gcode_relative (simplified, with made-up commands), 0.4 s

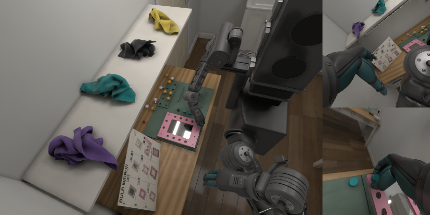R 252 -98 57, 0 0 -100, -74 67 0, 27, tips 15 25 124, 24 68 126, 7 68 125, -10 40 66. L 71 374 574, 0 0 -100, -100 0 0, 96, tips 15 12 123, 21 -106 124, 4 -106 125, -13 -107 122. Base. Camera 159 537 1250, 28 -47 -84, -93 -36 -11

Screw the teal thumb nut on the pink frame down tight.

T1 G91 G1 X-0.2 Y0.8 Z0.2 A-0.3 B-0.3 C47.1 S26.8
